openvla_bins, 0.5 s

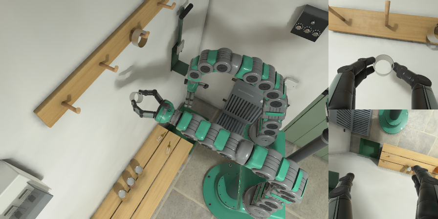R 150 -84 1375, -2 48 88, -23 85 -47, 126, tips 0 -75 146, 12 74 147, -12 74 147. L -100 -43 937, -89 -45 10, 46 -81 36, 36, tips 0 27 145, 12 -25 147, -12 -26 146. Camera 1864, 2 -48 -88

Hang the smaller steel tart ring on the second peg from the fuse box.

128 128 128 128 128 128 255 128 128 128 128 128 128 128 128 128 127 90 44 156 90 145 42 128 128 128 128 128 128 128 128 128
